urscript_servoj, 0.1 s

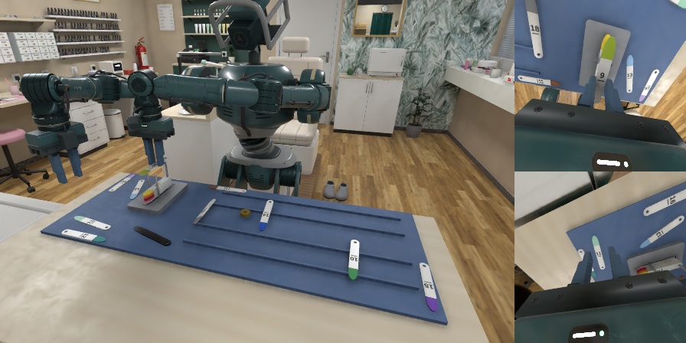R joints 99 39 -88 62 -87 100 -58, 577 -311 126, -1 0 -100, -99 14 1, 30. L joints 100 -17 -86 57 -83 96 -106, 434 -163 123, 0 0 -100, -1 -100 0, 17. Torso joints 351. Base. Camera 1073 310 442, -87 -25 -43, -27 96 0
servoj([1.7201, 0.6878, -1.5401, 1.0898, -1.5210, 1.7424, -1.0189]) # right
rq_move(185) # right
servoj([1.7425, -0.2948, -1.5023, 0.9968, -1.4417, 1.6730, -1.8475]) # left
rq_move(216) # left
set_torso([0.351])
set_base([0.000, 0.000, 0.0000])

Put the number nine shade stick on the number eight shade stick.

servoj([1.7388, -0.2947, -1.5047, 0.9942, -1.4432, 1.6705, -1.8506]) # left
rq_move(255) # left
set_base([0.000, 0.000, -0.0001])
